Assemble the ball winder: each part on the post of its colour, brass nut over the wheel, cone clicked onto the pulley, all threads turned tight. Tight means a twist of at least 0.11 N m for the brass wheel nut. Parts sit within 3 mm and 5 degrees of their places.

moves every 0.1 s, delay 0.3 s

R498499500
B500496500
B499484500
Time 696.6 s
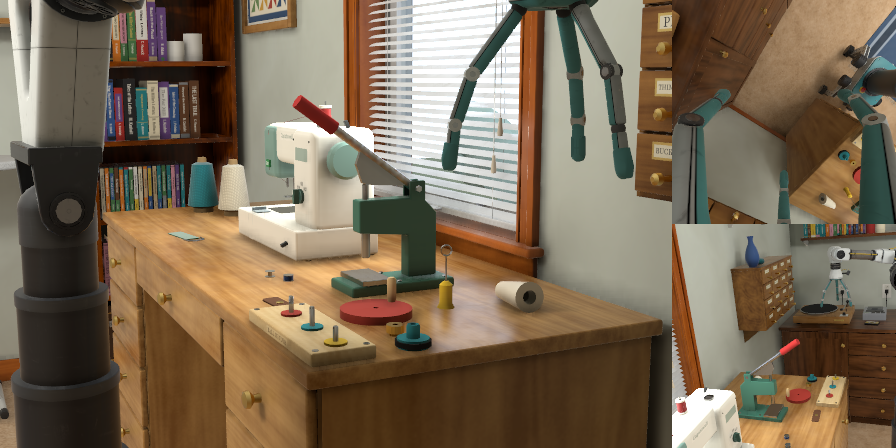C509 R551519472500600500453500588175t500404700i583548700m417548700e473457423

R499500500 B497470500
B496458500
B496453500
B496456500
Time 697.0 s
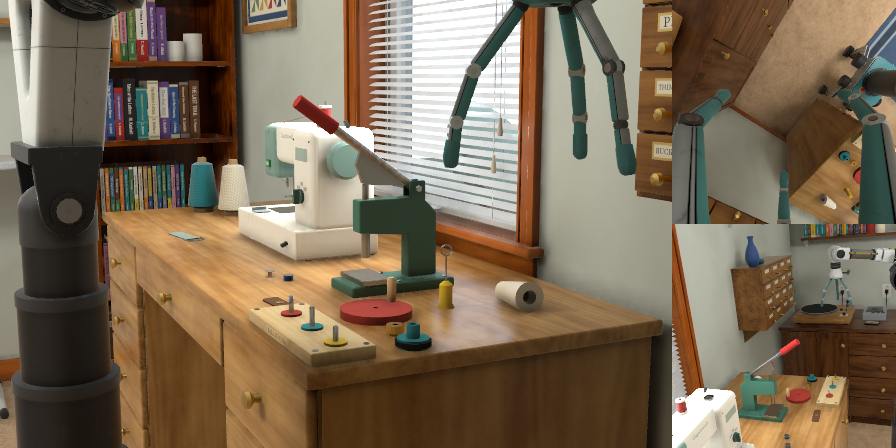C509 R552518470500600499452501588175t500404700i583548700m417548700e474457421

B497467500
B498482500
hold
hold
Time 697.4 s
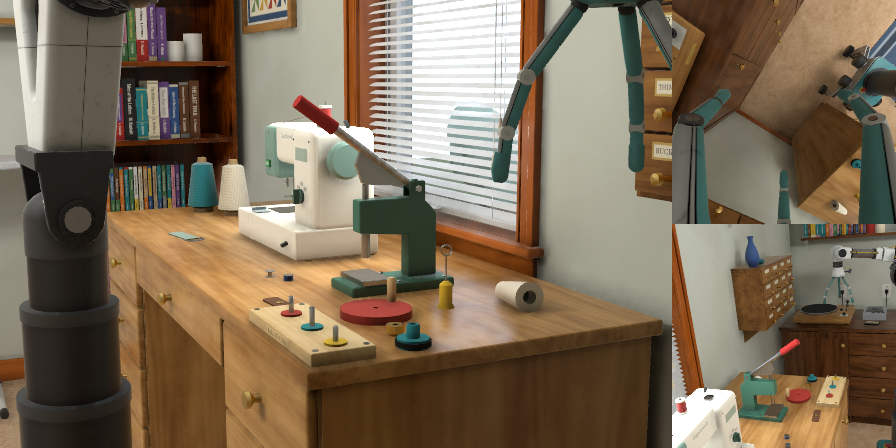C509 R560519452500600500453500588175t500404700i583548700m417548700e481457404

hold
hold
hold
hold
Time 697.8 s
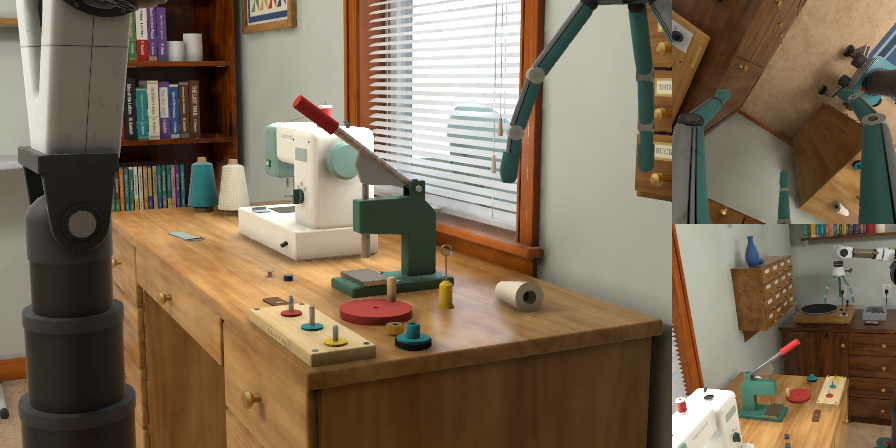C509 R561519449500600500453500588175t500404700i583548700m417548700e483457400

hold
hold
hold
hold
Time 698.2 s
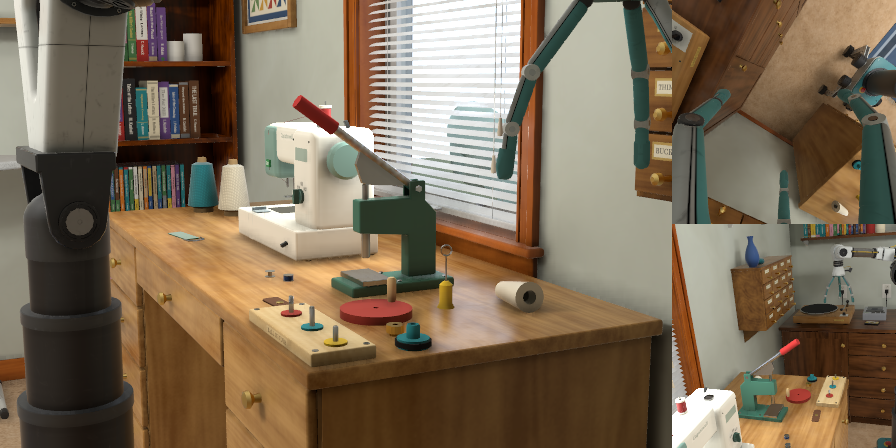C509 R561518449500600500453500588175t500404700i583548700m417548700e483457400

R498499501 B500500500
R498505501e503501502
R498514500e501502502
R498523500e501506503
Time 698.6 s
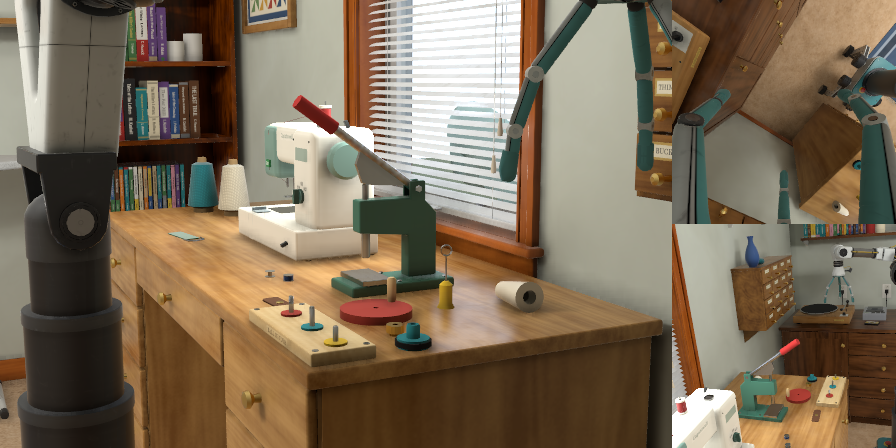C509 R561519449500600500453500588175t500404700i583548700m417548700e483457399

R499528501e501510503
R499529501500500500500e502509504
R499525501e501508504
R498518501e501504504
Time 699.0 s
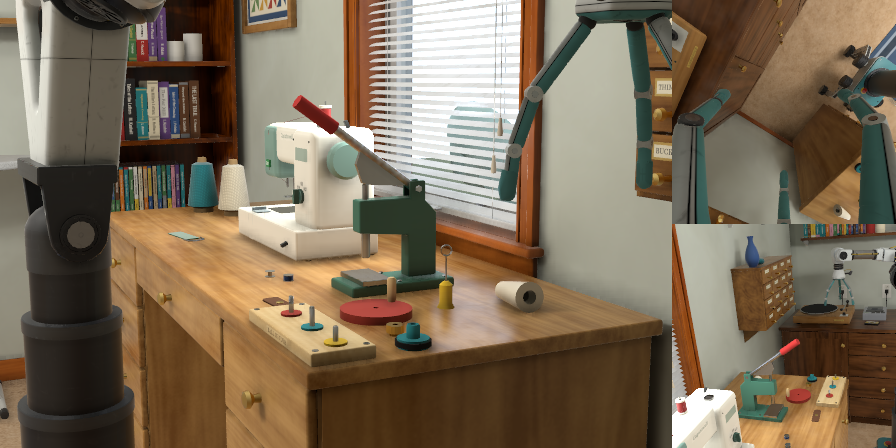C509 R561524448500600500453500588175t500404700i583548700m417548700e482457400

R498508501e500500503
R498501501
hold
hold
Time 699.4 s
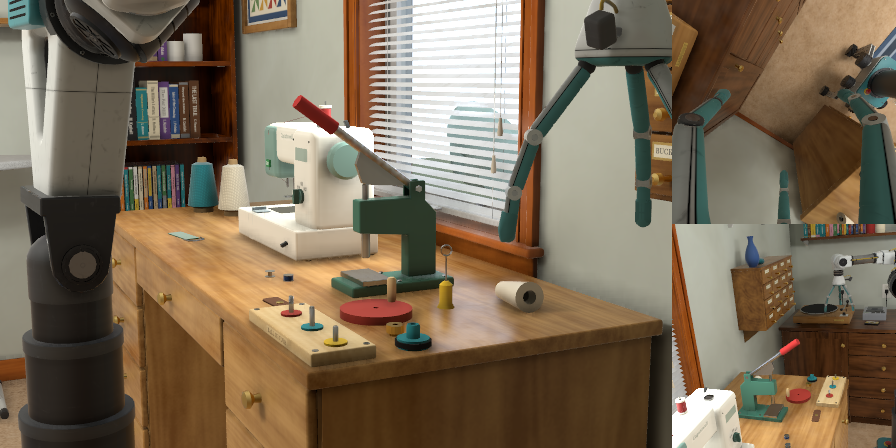C509 R561533449500600500453500588175t500404700i583548700m417548700e481459401

hold
R495503514500498500500
R491506528500496499500
R487510545500493499500
R484513553500492499500
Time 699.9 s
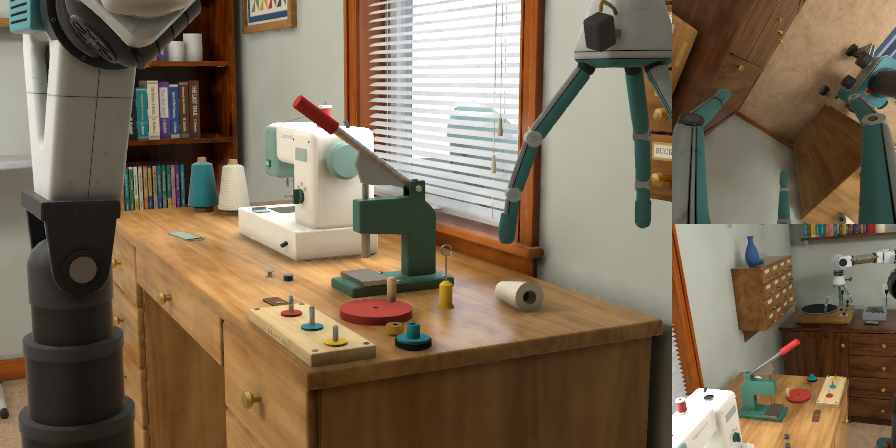C509 R561533448500600500453500588175t500404700i583548700m417548700e481458401

R482515559501491500500
R481515561501491500500
R481515563501491500500
R481516563500491500500
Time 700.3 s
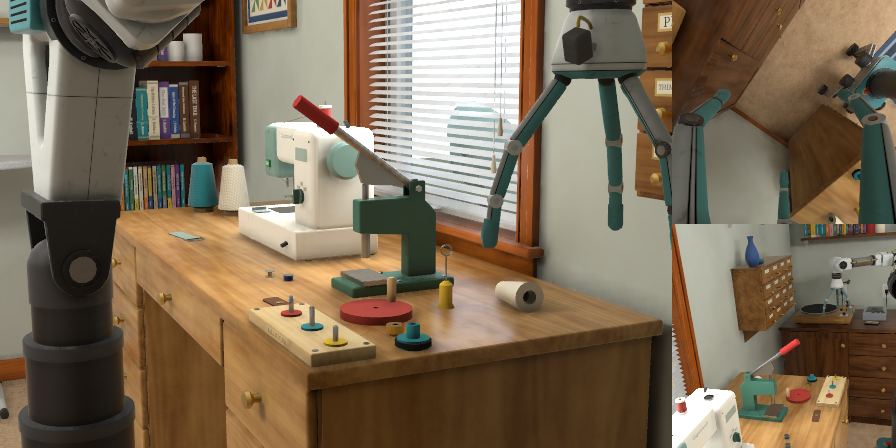C509 R558536461501600500447501585175t500404700i583548700m417548700e486462402

R481516563500491500500
R480516563500491501500
R480515563500491501500e538553540
R480515564500491500500e536546544
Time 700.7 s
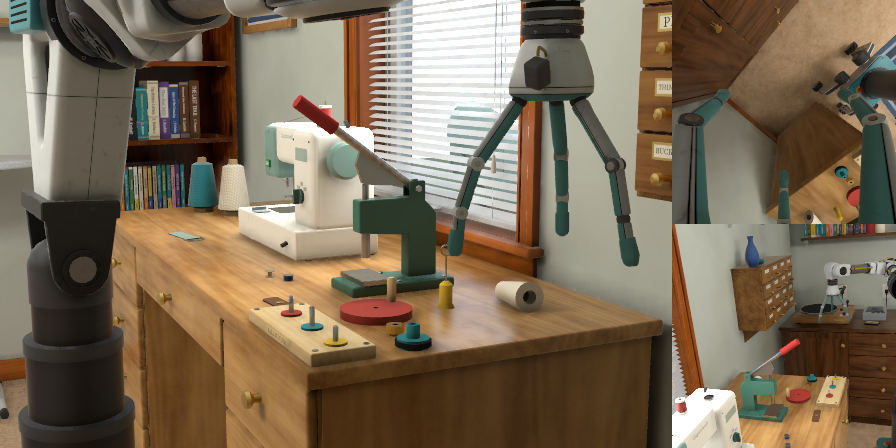C509 R553541481501600500438501579175t500404700i583548700m417548700e498477407

R481515563500491500500e533533544
R481515563500491500500e531520542
R481515563500491500500e530508542
R480516563500491500500e528504542
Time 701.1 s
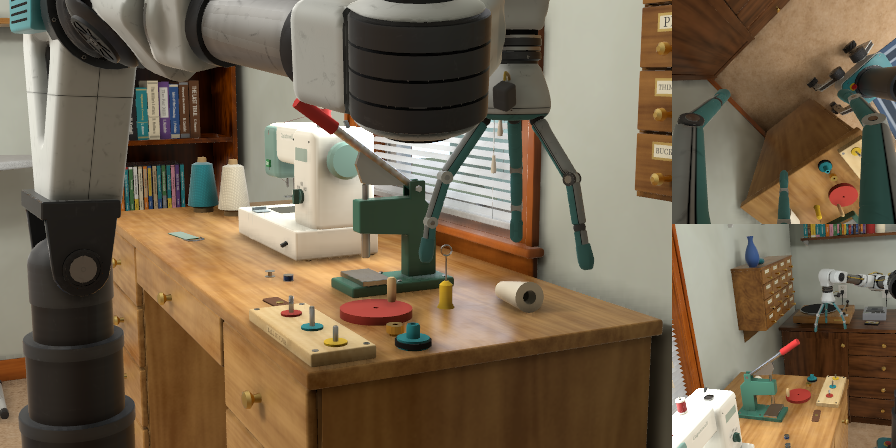C509 R547547503500600500430500572175t500404700i583548700m417548700e513496421

R480516562501491500500e525504545
R480516562501491500500e524500547
R481515562501492500500e521504549
R481515562501491500500e518507552
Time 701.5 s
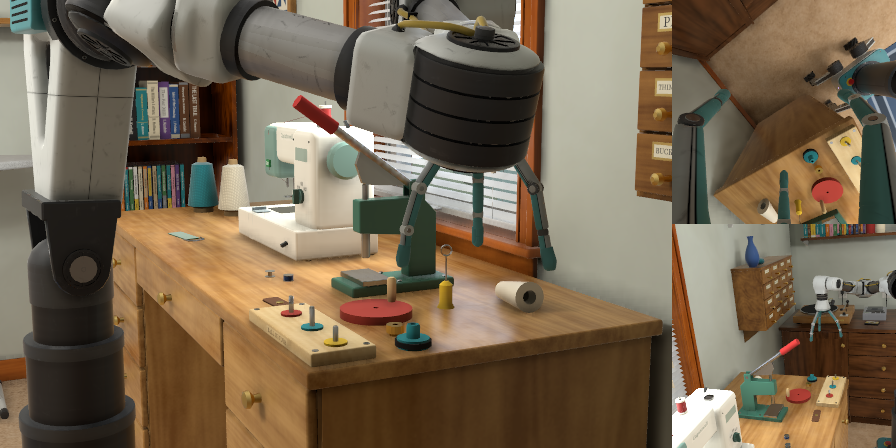C509 R541552524500600499423501564175t500404700i583548700m417548700e525502438

R481516563501491500500e516503552
R481516562500491500500e513503553
R481515562500491499500e509505554
R480515562501491500500e504511555
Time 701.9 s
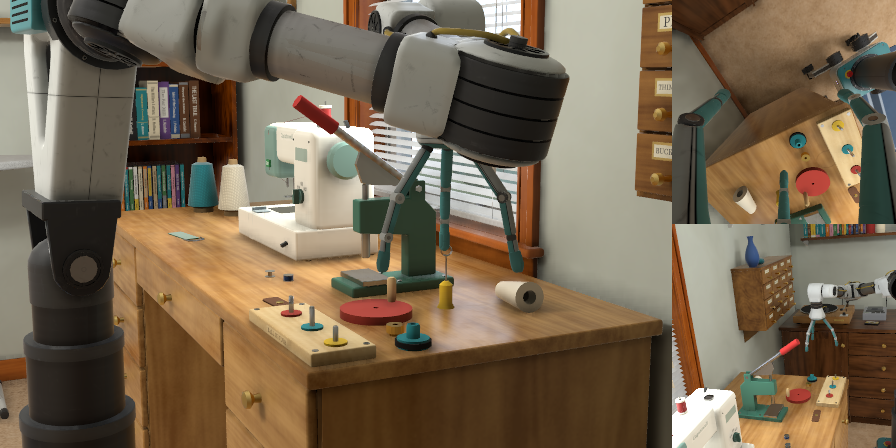C509 R536558546500600500417500555175t500404700i583548700m417548700e534504457

R480515562501491500500
R481516562501492500500
R481516562501492499500
R481516562501491499500
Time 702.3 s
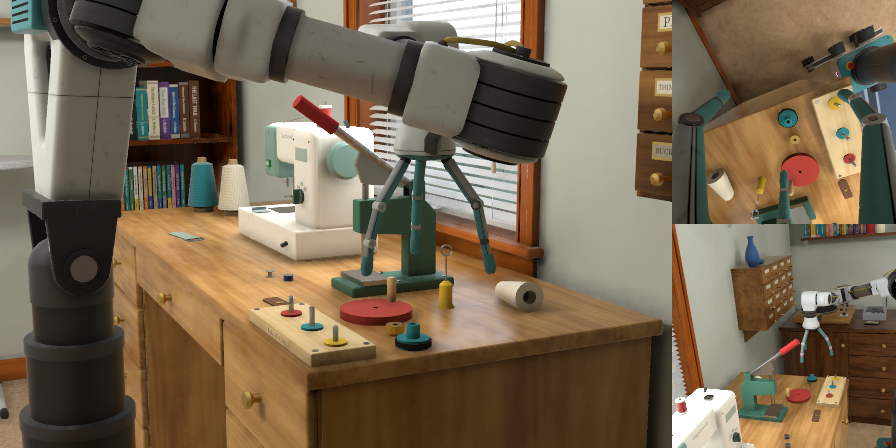C509 R530563567500600499411500546175t500404700i583548700m417548700e538505479

R480516562501491499500
R481516561501491500500
R482515557500491500500
R484515552501491500500
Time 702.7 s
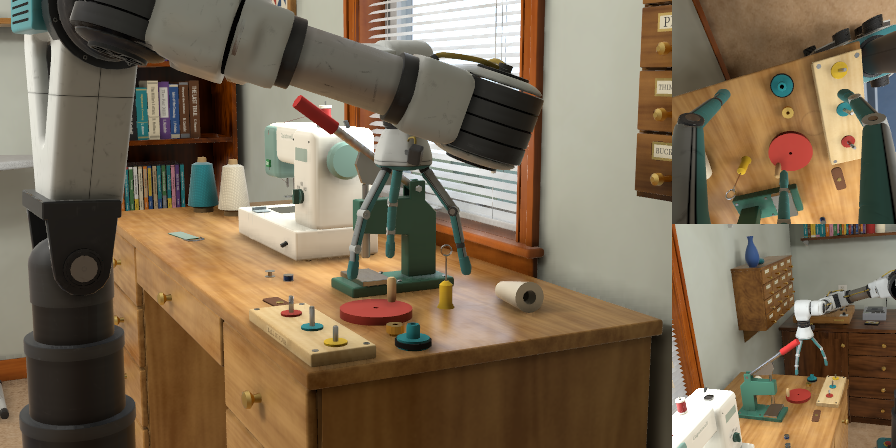C509 R524569588500600500407500537175t500404700i583548700m417548700e537509500

R486514541501492499500
R490514530501494499500
R494510517501496499500
hold
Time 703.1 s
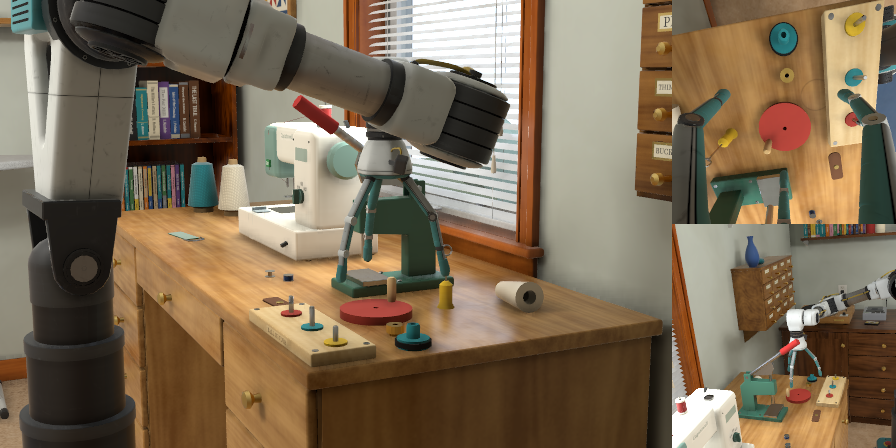C509 R519574608500600499404500526175t500404700i583548700m417548700e532510519

hold
hold
R499499500500500500500
hold
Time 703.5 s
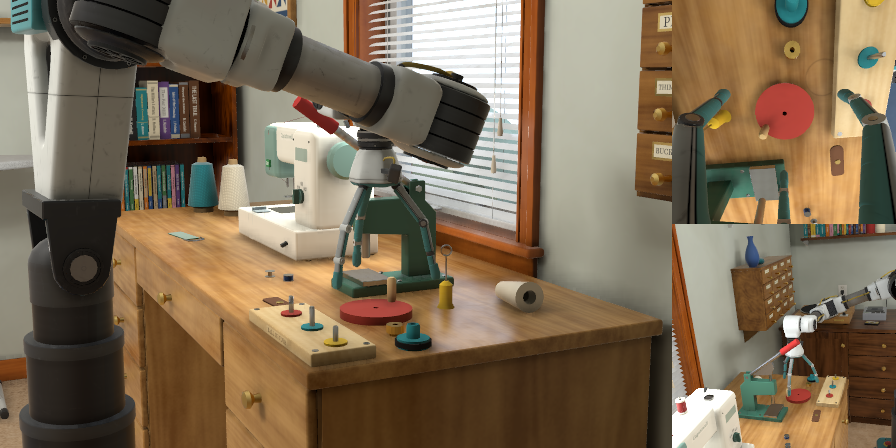C509 R517578616500600500402500521175t500404700i583548700m417548700e529511526

R499505500t500505500i495497500m505497500
R498516500t500511500i491495500m509495500
R498527500t500512500i490494500m510494500
R499533500t500511500i491495500m510495500
R499532500t500511500i490495500m510495500
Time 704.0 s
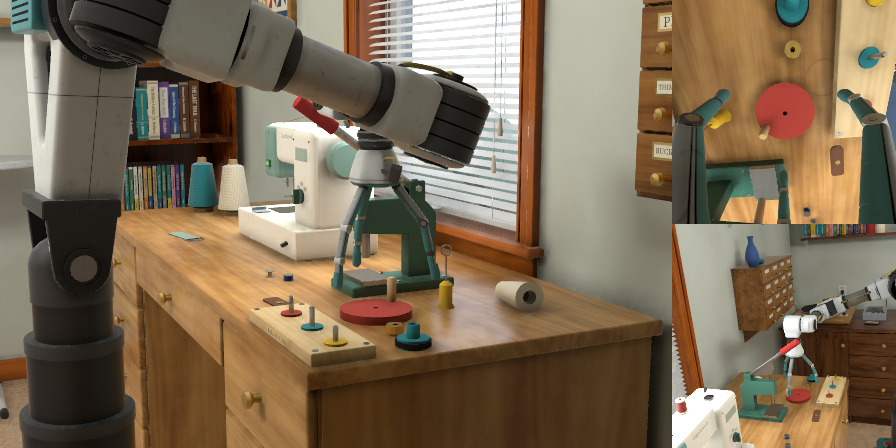C509 R517578616500600500402500520175t500405700i582547700m418547700e529511526

R499528500t500511500i491495500m509495500
R499519500t500511500i491494500m509494500
R498510500t500511500i491494500m509494500
Rt500511500i490494500m509494500
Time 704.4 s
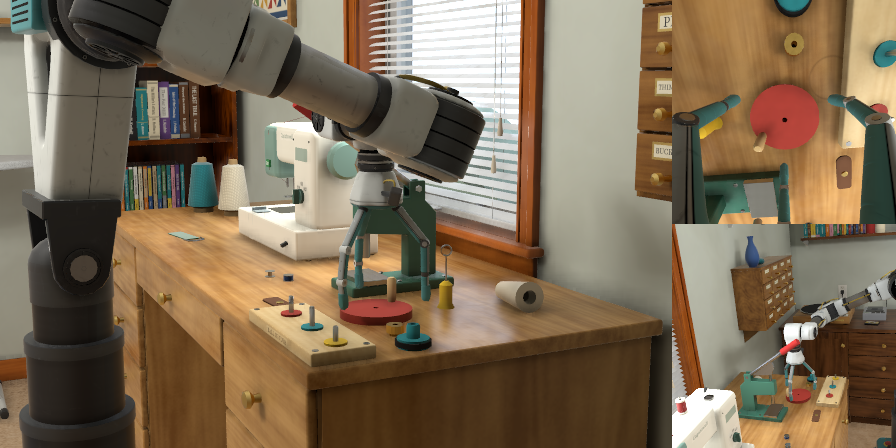C509 R517588616500600500402500520144t500422700i568540700m432540700e527516526

Rt500500499i499500500m501500500
R499500500t500506500i490495500m509495500
Rt500517500i478487500m522487500
Rt500528499i465480497m534480497
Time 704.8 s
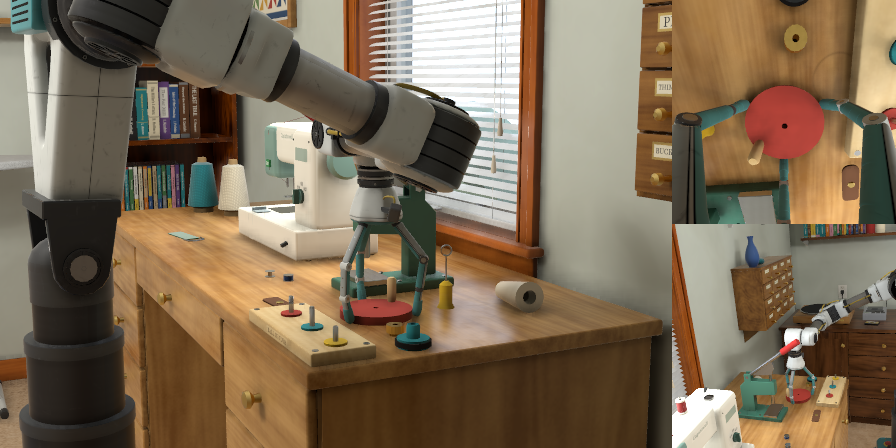C509 R517593616500600500402500520119t500435700i558533700m443533700e526518525

hold
Rt500525499
Rm533482497
Ri467480497
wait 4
R498500501
hold
hold
R496488499
R493475497
R482464493500498500500e510485494
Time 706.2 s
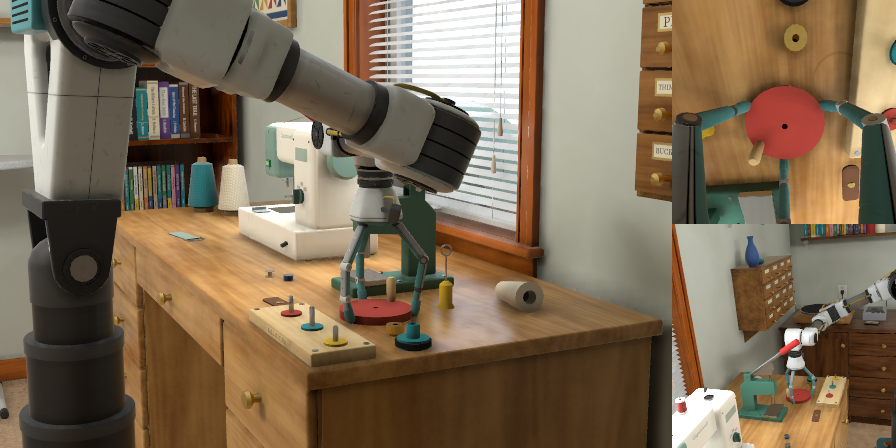C509 R517593616500600500402500521113t500438699i555532700m446531700e526518525

R468460487500497500500
R455463481500495500500
R448467478500494500500
R444474475499493500500
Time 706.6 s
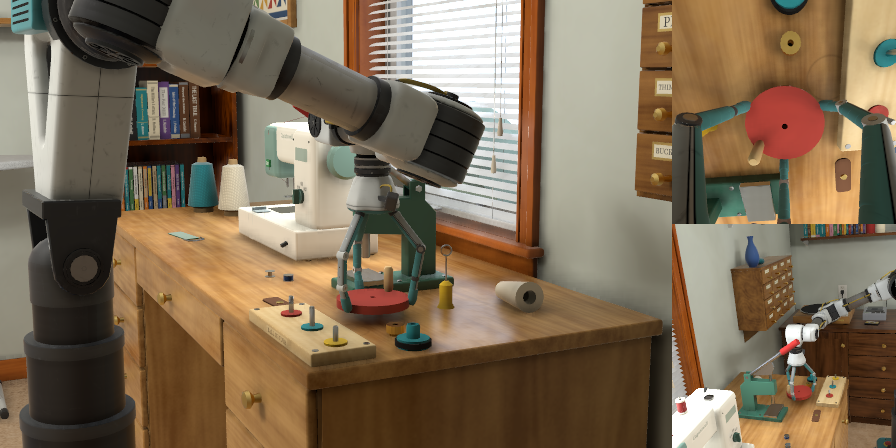C509 R515587615500600500402500520113t500438699i555532700m446531700e527516525

R444479475499493500500e506485498
R449490477499494501500e506486499
R457502481499494501500
R471515487499494501500
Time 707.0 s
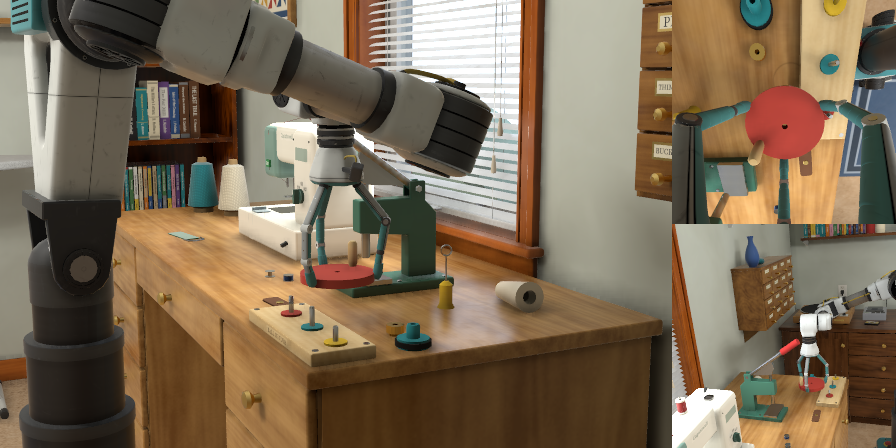C509 R499575609501600501401501514113t500438699i555532700m446531700e529514524

R485519494500495500500
R494516498500497500500
Ri466480497m534482497
hold
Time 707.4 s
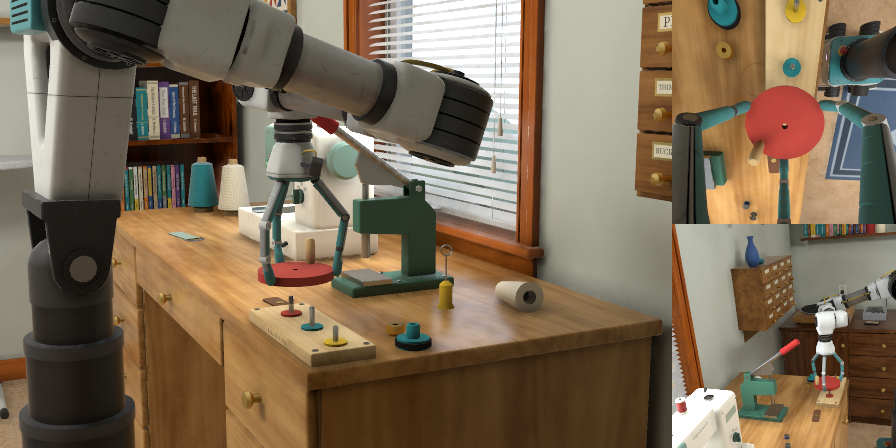C509 R483574602500600500400500506113t500438699i555532700m446531700e530511525

hold
hold
R499500501
R500502501
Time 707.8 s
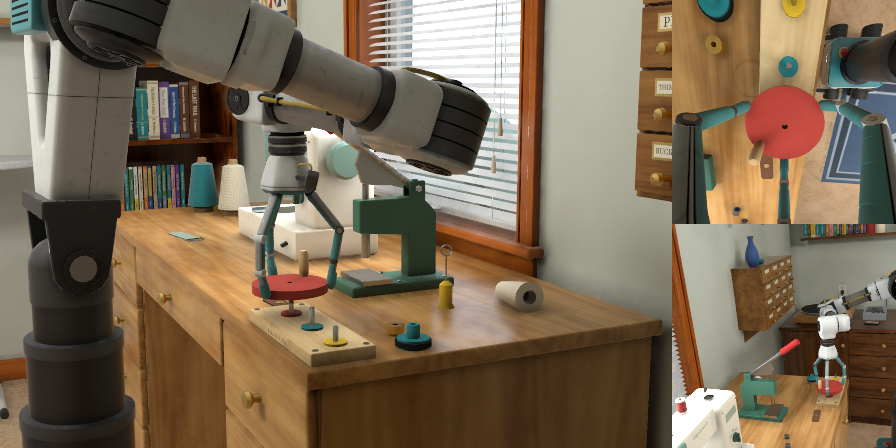C509 R482578601500600500400500504113t500438699i555532700m446532700e529513524

R500505501
R499506501
R499506501
R499506500
R499506500
R499506500
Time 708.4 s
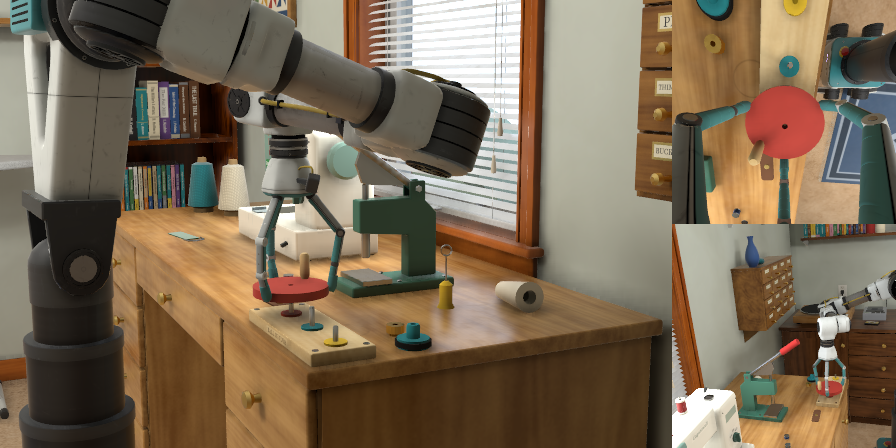C509 R483580601500600500400500504113t500438699i555532700m446532700e529514524

R498506500
R498506500
R498507500
R499506501
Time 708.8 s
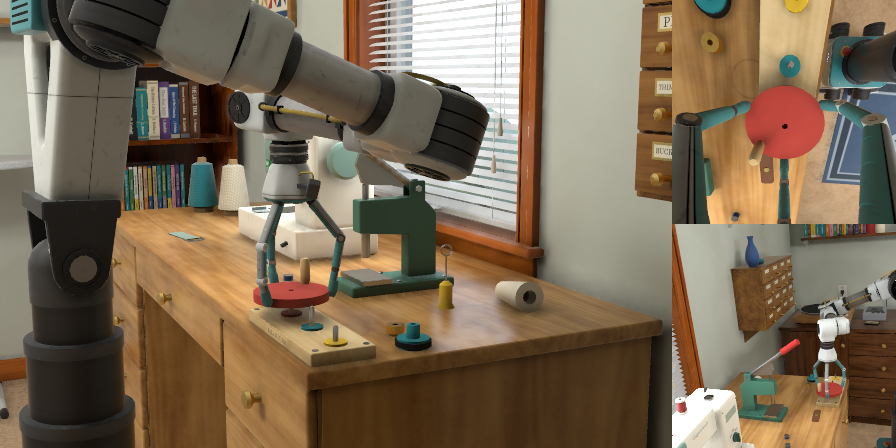C509 R483582601500600500400500504113t500438699i555532700m446532700e529515524

R499506501i465481497m533482497
R499506501
R499506500
R499506500
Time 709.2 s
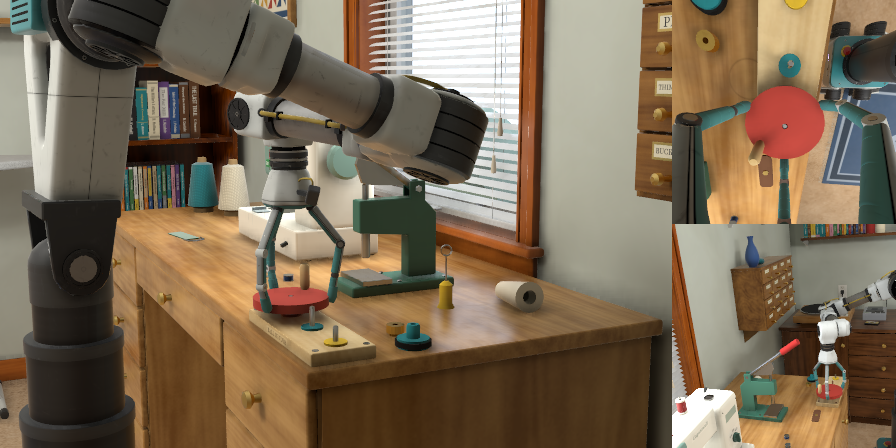C509 R482584601500600500400500504113t500438699i555532700m446532700e528516523

R499505500
hold
hold
hold
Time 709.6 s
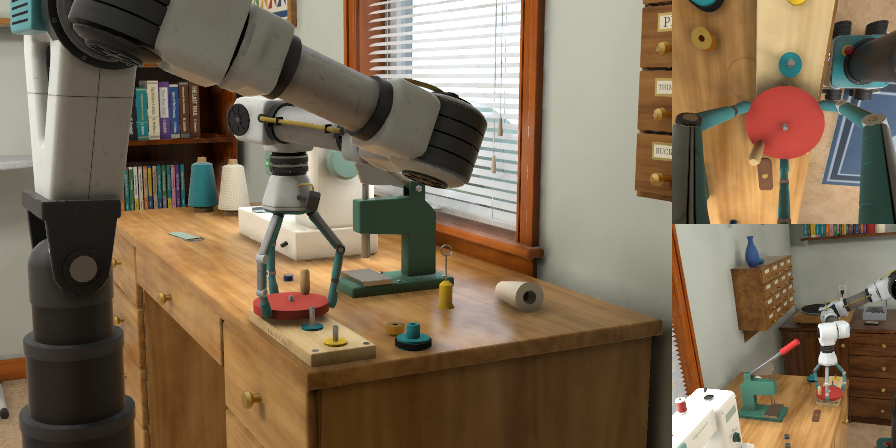C509 R483586601500600500400500504113t500438699i555532700m446532700e528517523

Rt500518500i474486499m525487499
R498499501t500506500i491495500m509495500
Rt500499500i501500500m499500500
R499496501t500499500i501501500m499501500
R499485500t500498500i501501500m499501500
R499472500t500498500i501501500m498501500
R499462500t500493500i504502500m495503500
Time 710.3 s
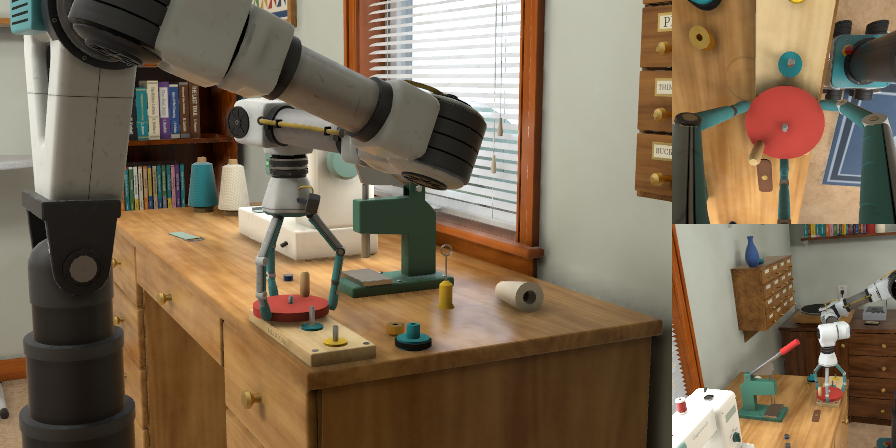C509 R482587601500600500400500504116t500437699i557533700m444532700e528517523

R498461501t500489500i509505500m490505500
R498472501i507503500m493504500
Ri503501500
hold
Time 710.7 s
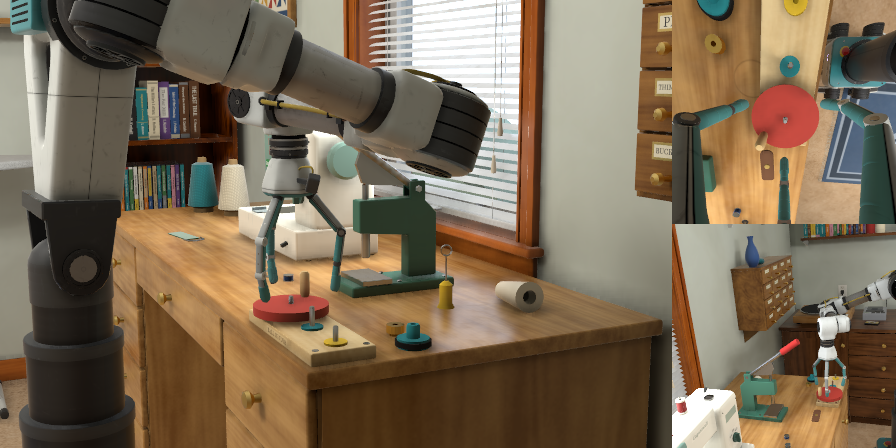C509 R483578601500600501400500504125t500431699i560535700m441535700e529514524

R499499500
hold
R499498500500499500500t500504501i498499500m501499500
R502491498500496500500t500509501i493496500m506496500
R508484495500493500500t500512500i490494500m509494500
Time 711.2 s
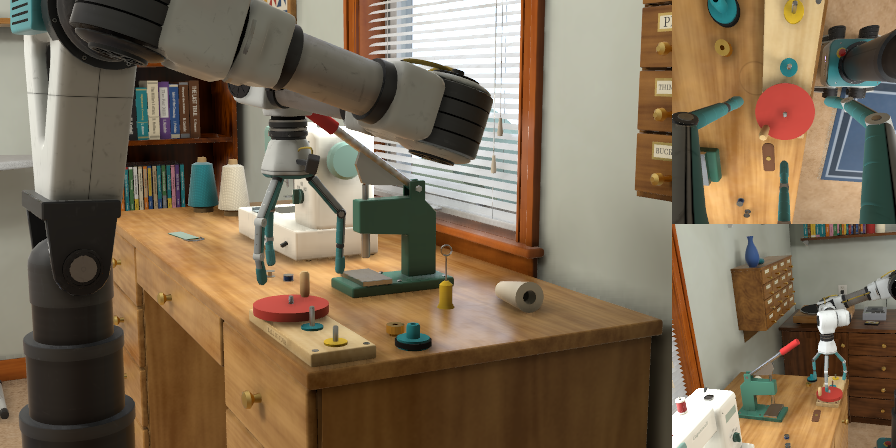C509 R483572602500600501400500504137t500425699i565538700m435538700e530510525

R522486487500490500500t500510500i490494500m509495500
R534494479499488500500t500510500i490494500m509495500
R545504473499487500500t500511500i490494500m510495500
R548510470500486500500t500511500i490494500m510494500
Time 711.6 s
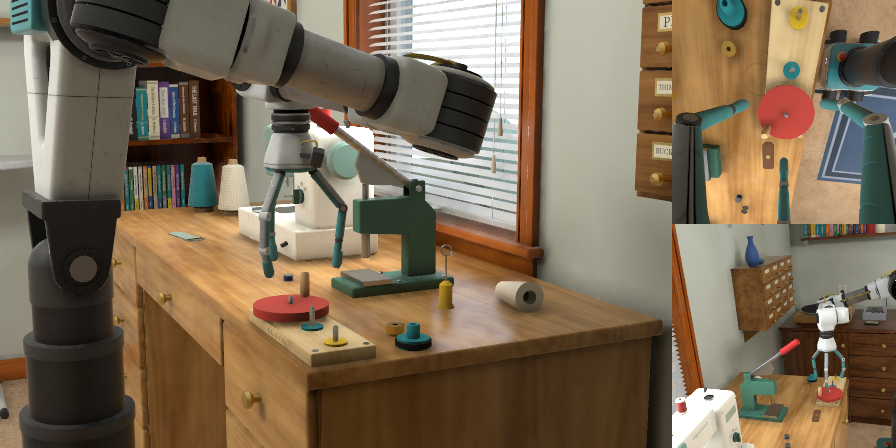C509 R484569600500600501400500498118t500436700i557533700m442533700e531509524

R550515469500486500500t500511500i490494500m510494500
R549516469500486500500t500505500i491495500m510494500
R549517469499486500500t500505500i496498500m504498500
R548516471499486500500t500504500i497499500m504498500
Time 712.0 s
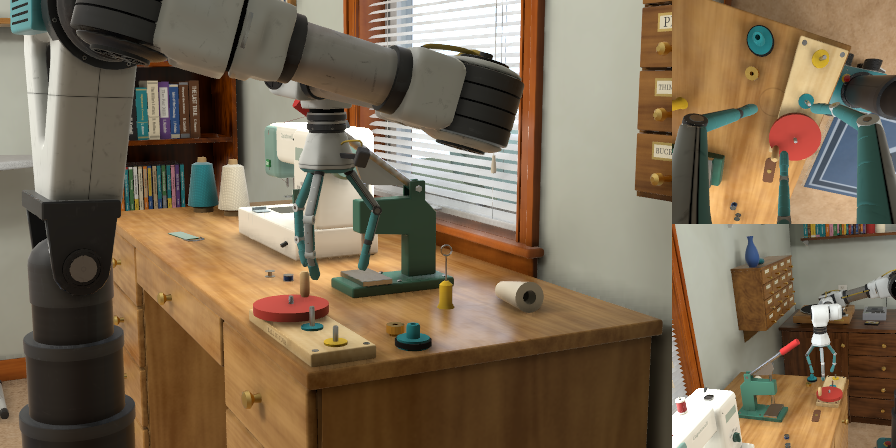C509 R497570593500600500401500485093t500448700i546526700m453527700e536506511

R545516472500486499500t500508499i492495499m508496499
R541515475500487499500t500502500i499499500m502499500
R532515480500488499500t500499500
R523514486500490500500m497501500
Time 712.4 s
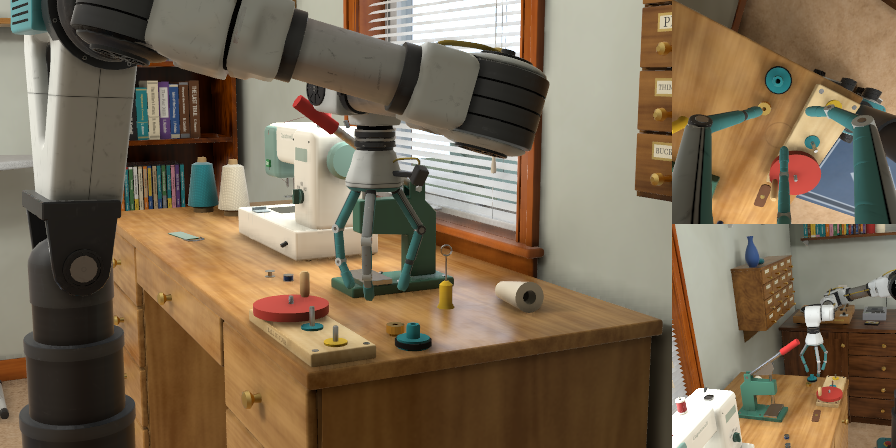C509 R516576580499600500406499467074t500457700i538522700m462522700e539505494

R513510492500493500500
hold
hold
hold
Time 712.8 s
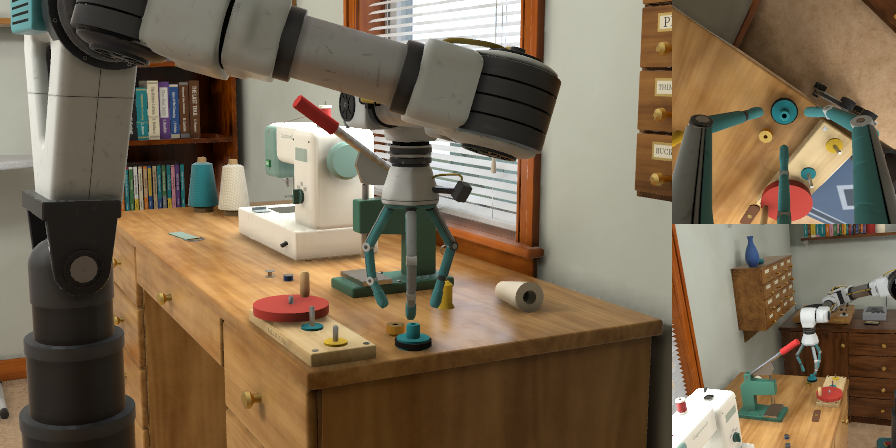C509 R527581573499600500411500454072t500457700i537521700m463521700e539505484

hold
R498508501t500506500i495497500m505497500
R497517501499501499500t500511500i490495500m510495500
R497522500t500512500i489494500m510494500
R498520500t500513500i489494500m510494500
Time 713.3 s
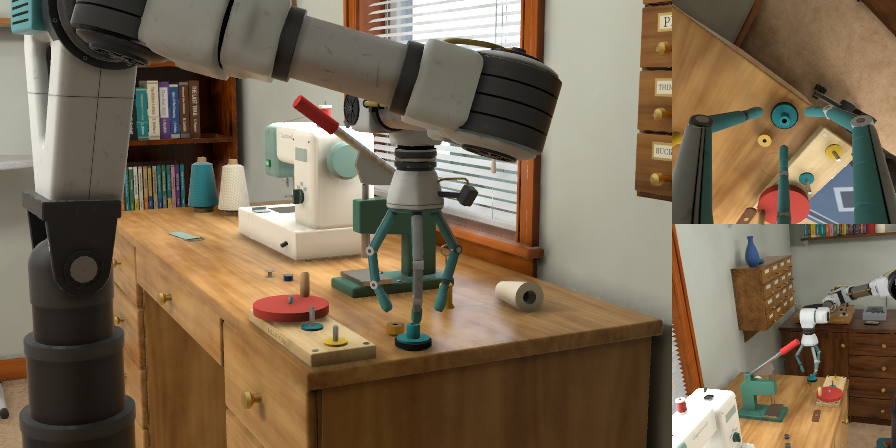C509 R528582573500600500412500452072t500457700i537521700m463521699e539505483

R499513500t500513500i489494500m510494500
Rt500513500i489494500m510494500
Rt500511500i490494500m510494500
Rt500506500i495497500m504498500
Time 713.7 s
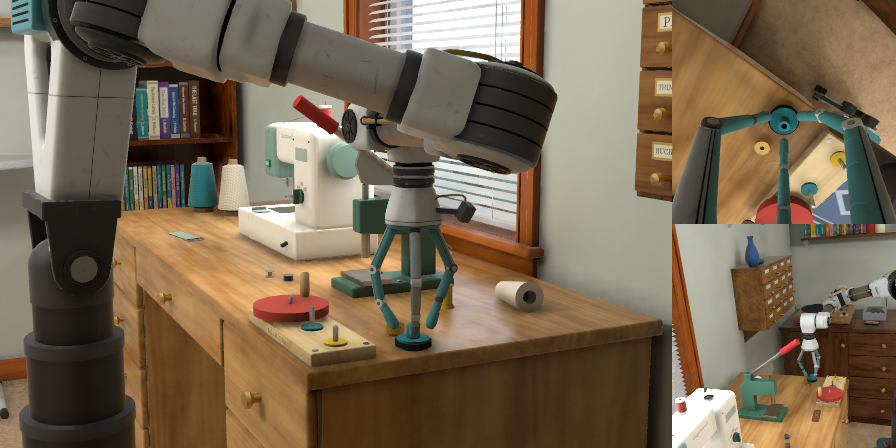C509 R528589573500600499412500453041t500474700i523514700m476514699e538508483

Rt500503500i496498500m504498500
Rt500505498i494496498m506497498
Rt500512496i486491494m514492495
Rt500512496i485491494
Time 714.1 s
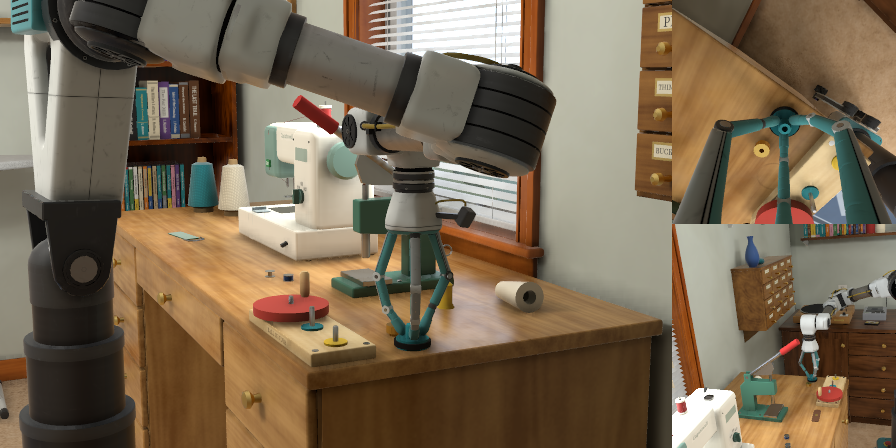C509 R528590573500600499412500453018t500486700i513508700m485508700e538509483

Rt500512496i484491493m515492494
Rt500511496i485491494m514492494
Rt500510496i486491494
hold
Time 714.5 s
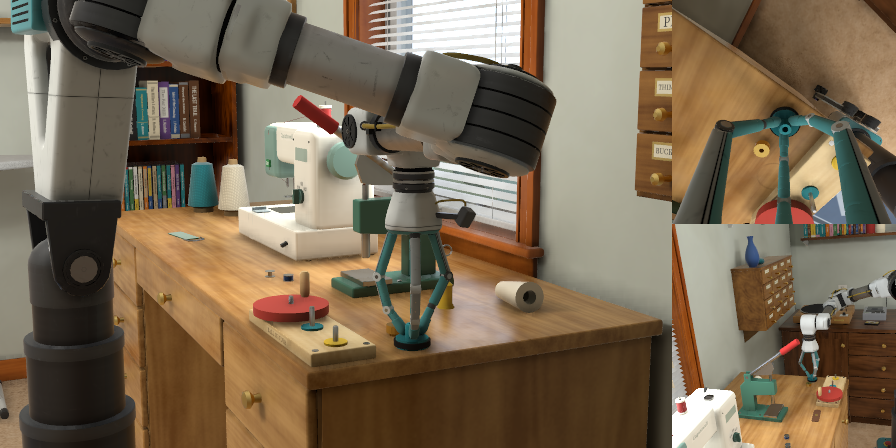C509 R528590573500600499412500453014t500488699i512507699m487507699e538509483

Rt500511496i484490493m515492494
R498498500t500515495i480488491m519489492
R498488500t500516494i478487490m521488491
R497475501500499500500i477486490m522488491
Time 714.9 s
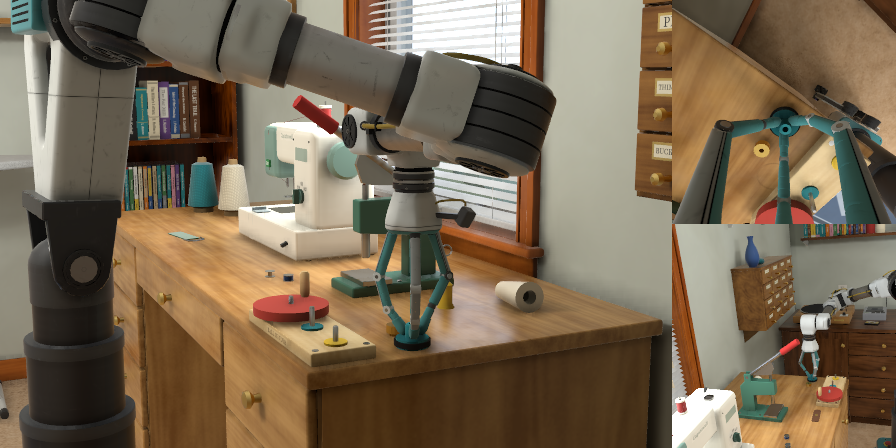C509 R528590573500600499412500453014t500488699i512507699m488507699e538509483

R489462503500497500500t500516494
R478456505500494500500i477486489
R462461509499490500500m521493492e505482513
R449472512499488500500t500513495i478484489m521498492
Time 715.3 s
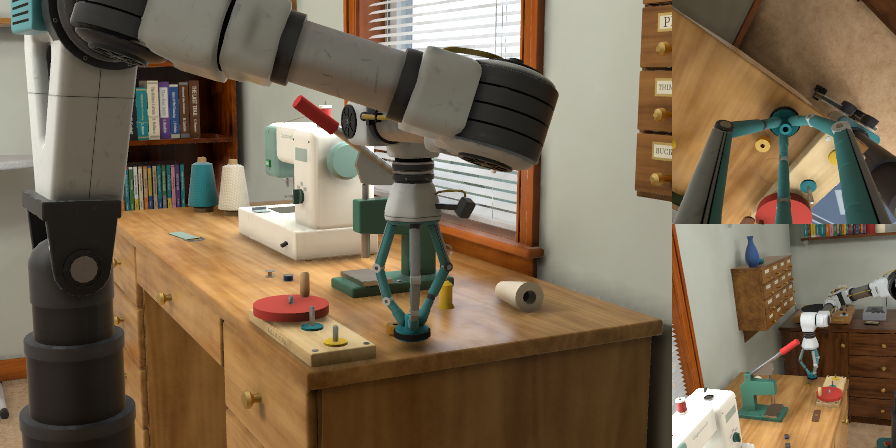C509 R528585573500600500412500453012t500489698i512508699m488505699e538507483

R440485514498487501500t500511496i480483490m520500493
R438494514498487501500t500510497i481482490m519501494
R442500512499487501500t500511496i478482489m520499493
R448503511499487501500t500513495i473484487m520496492
